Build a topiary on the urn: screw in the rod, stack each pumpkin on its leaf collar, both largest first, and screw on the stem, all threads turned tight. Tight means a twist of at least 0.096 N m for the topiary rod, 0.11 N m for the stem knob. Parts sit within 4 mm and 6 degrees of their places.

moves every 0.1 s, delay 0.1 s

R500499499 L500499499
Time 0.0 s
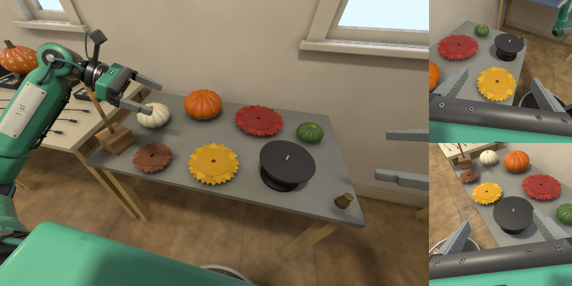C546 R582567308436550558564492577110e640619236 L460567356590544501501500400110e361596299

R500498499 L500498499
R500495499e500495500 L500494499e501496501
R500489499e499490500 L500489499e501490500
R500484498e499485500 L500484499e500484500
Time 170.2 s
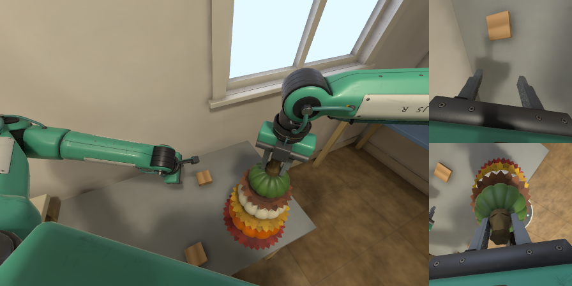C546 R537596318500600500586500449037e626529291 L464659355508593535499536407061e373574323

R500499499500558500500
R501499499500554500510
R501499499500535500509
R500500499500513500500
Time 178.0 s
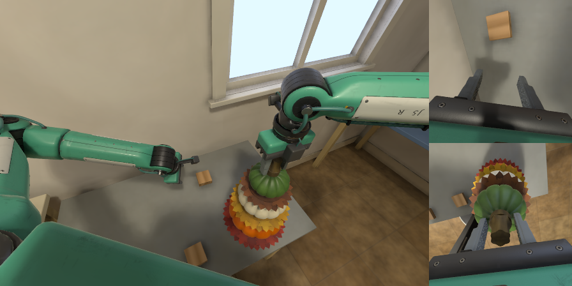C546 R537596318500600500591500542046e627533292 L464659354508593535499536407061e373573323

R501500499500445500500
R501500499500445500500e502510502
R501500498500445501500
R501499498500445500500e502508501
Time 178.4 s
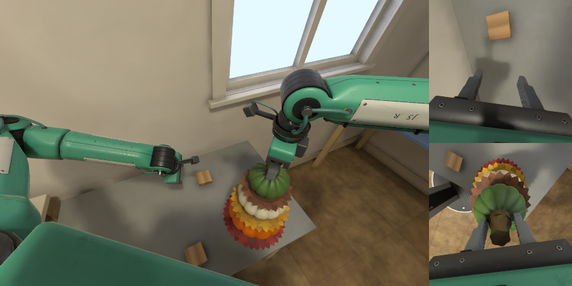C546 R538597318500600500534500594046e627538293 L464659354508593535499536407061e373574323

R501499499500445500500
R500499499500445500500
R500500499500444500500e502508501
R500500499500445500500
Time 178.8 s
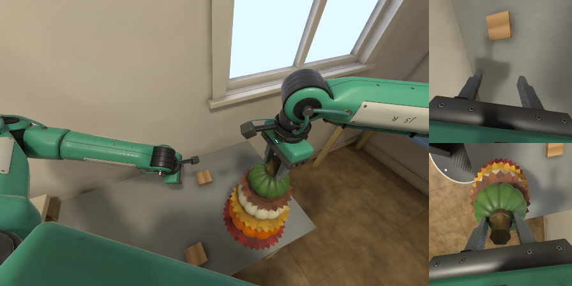C546 R538597318500600500456500590046e628542293 L464659354508593535499536407061e373574323

R501499498500445500500
R501499498500445500500
R501499498500448500500
R500500499500467500500e500504501
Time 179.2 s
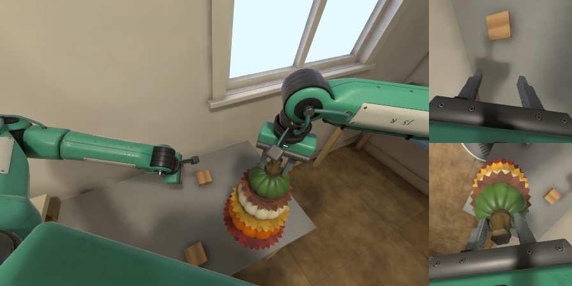C546 R538597318500600500405500532046e628546294 L464659354508593535499536407061e373574323

R500499499500487500500
hold
R501499499501500500487
hold
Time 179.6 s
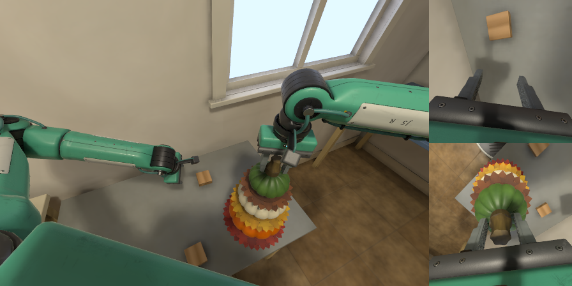C546 R538597318500600500401500513046e628546294 L464659354508593535499536407061e373574323

hold
hold
R501499498500504500500
R501499498500522500495
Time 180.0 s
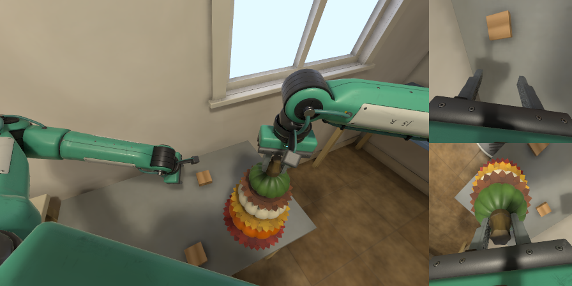C546 R538597318500600501401500513036e628546294 L464659354508593535499536407061e374574323

R501500498500542500500
R501500498500553500500
R501500498500555500500e501491498
R500500499500556501500
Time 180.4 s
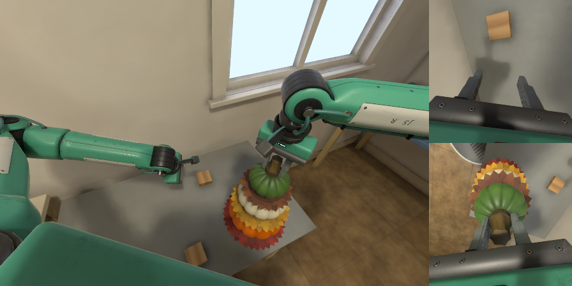C546 R538597318500600501425500566036e628545294 L464659354508593535499536407061e373574323

R500499499500555501500
R500499499500555500500
R500499498500556500500e500490498
R500499498500555500500
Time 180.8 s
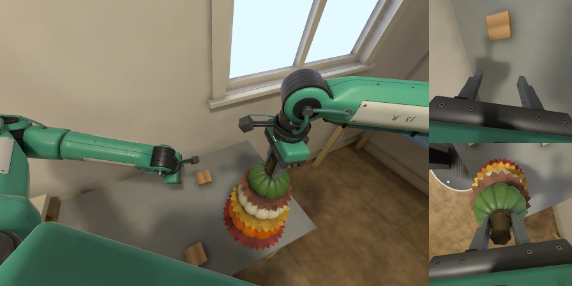C546 R537597318500600500496500600036e627541293 L464659354508593535499536407061e373574323

R500499499500555500500
R500499499500555500500
R500499499500555500500e500491498
R500499499500555500500
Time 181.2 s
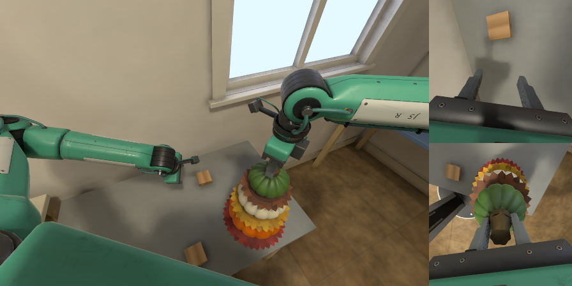C546 R538597318500600500568500573036e627537293 L464659354508593535499536407061e373574323

R500499499500555500500
R500499499500556500500e500489497
R500499499500556500500
R500499499500555500500
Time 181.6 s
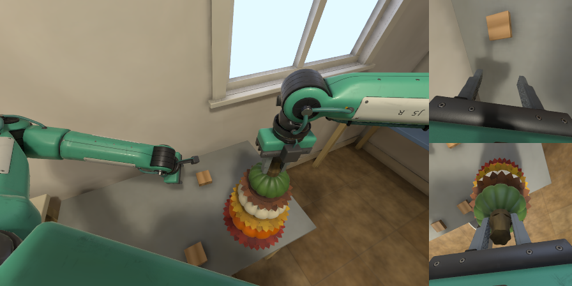C546 R537597318500600500600500502036e627533292 L464659355508593535499536407061e373574323

R500499499500555500500
R501499499500555500500
R501499499500555500500e499487496
R500499499500555500500
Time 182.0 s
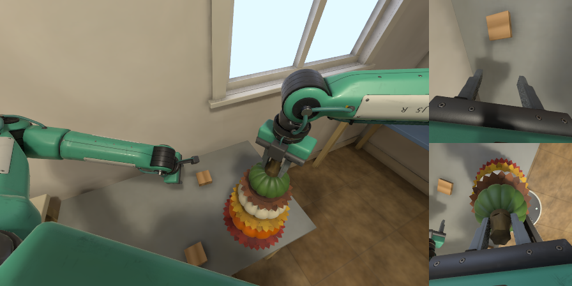C546 R538597318500600500572500430036e626529290 L464659354508593535499536407061e373574323

R500499499500552500510
R501499499500533500500
R501499498500513500500
hold
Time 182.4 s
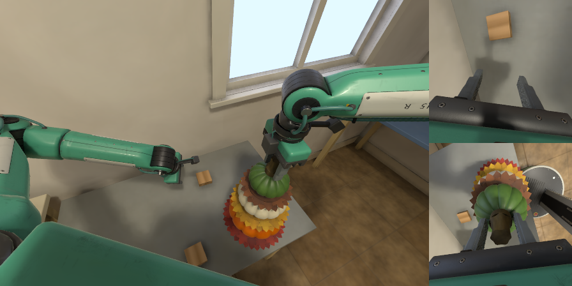C546 R538597318500600500521500402046e625524289 L464659354508593535499536407061e373574323

hold
hold
R500500499500478500500
R500500499501456500500
R501500499501445500500e503512503
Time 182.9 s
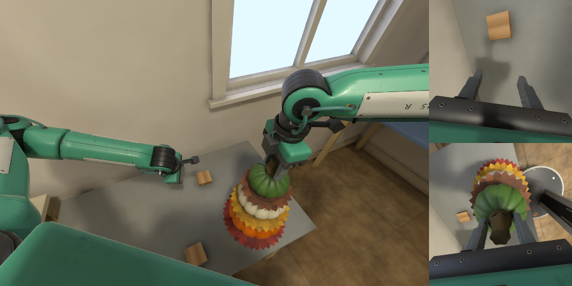C546 R538597318500600500531500405046e625525289 L464659354508593535499536407061e373574323

R501499499500445500500
R501499498500445500500
R501499499500445500500
R501500499500445500500e501511503
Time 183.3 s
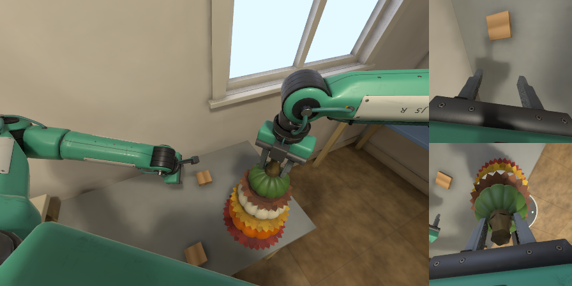C546 R538597318500600500589500455046e626530291 L464659354508593535499536407061e373574323

R500500499500445500500
R500499498501445500500
R501499498501445500500
R501499499500445500500e501509502
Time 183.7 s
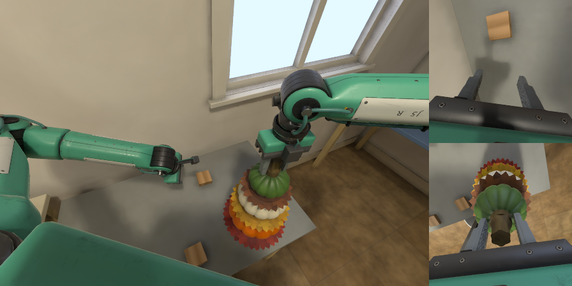C546 R537597318500600500595500532046e627534292 L464659354508593535499536407061e373574323

R501500499500446500500
R500499499500445500500
R500499498500445500500e501510502
R501499499500444500500
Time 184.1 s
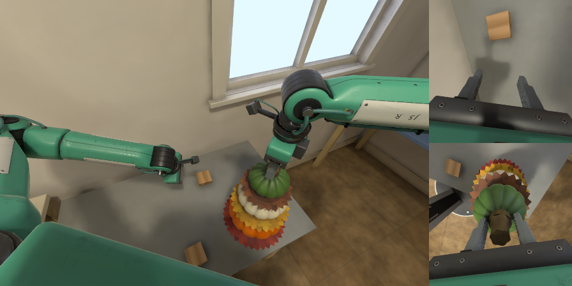C546 R538597318500600500544500590046e628539293 L464659354508593535499536407061e373574323

R501500499500444500500
R500500499500445500500e499509503
R500499498500445500500
R500499498500445500500
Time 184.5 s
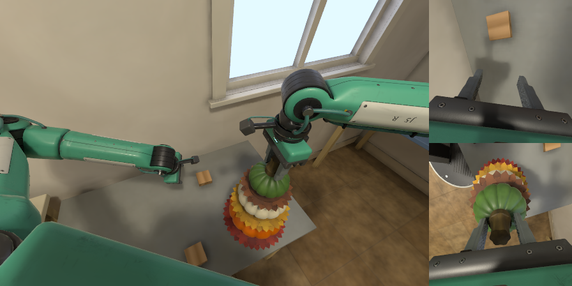C546 R538597318500600500466500594046e628542293 L464659354508593535499536407061e373573323

R501500498500444500500e501509501
R501500499500445500500
R501499499500448500500
R500499499500467500500
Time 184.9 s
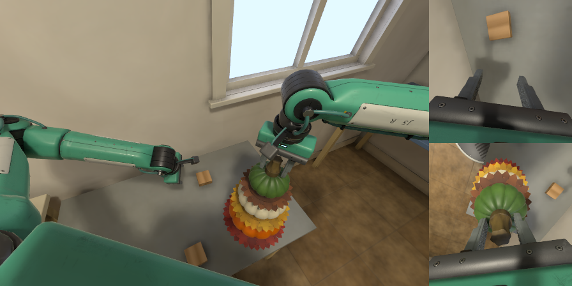C546 R538597318500600500409500541046e628546294 L464659354508593535499536407061e373574323

hold
hold
R501500499501500500495
hold
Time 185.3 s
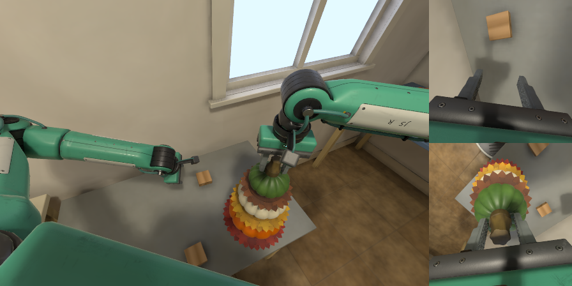C546 R537597318500600500401500513046e628547294 L464659354508593535499536407061e373574323

R501499498500500500495
hold
R500499498500500500495
hold
